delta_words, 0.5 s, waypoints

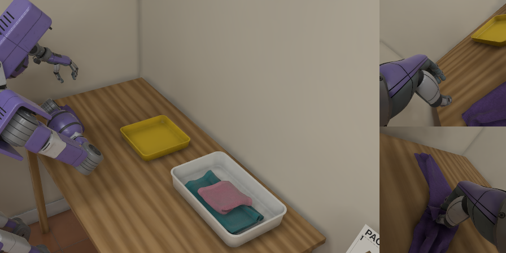R -482 1203 1652, 0 100 0, 35 0 94, 3, tips 16 33 125, 21 50 126, 9 52 126, -13 48 122. L -506 1049 1879, 16 98 7, -90 17 -39, 41, tips 15 -19 124, 21 -74 126, 4 -75 125, -12 -75 122. Base. Camera 2022, 3 57 82, 100 -5 0

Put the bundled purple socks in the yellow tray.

R right 29 up 138 away 30 tipaway 2 cw 1 tipright 1 close 3t505543478i497475487m497487493r500500500 L right 0 open 1t500500500i500500500m500499500r500500500 B500500500
